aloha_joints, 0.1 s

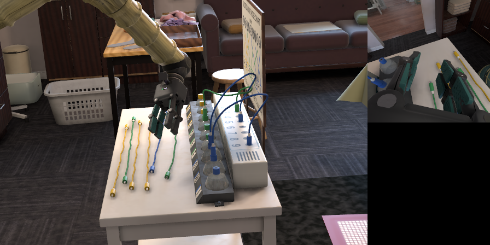R joints 120 14 24 85 -61 -98 6, 747 -320 948, -44 -70 -56, -64 69 -34, 44. Torso joints 622. Base. Camera 303 -1841 1515, 30 90 -33, 94 -33 -6
[2.094, 0.237, 0.419, 1.485, -1.072, -1.708, 0.103, 0.39, 0.622, 0.000, 0.000, 0.000]

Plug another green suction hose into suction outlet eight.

[2.048, 0.206, 0.402, 1.457, -1.102, -1.746, -0.027, 0.39, 0.622, 0.000, 0.000, 0.000]
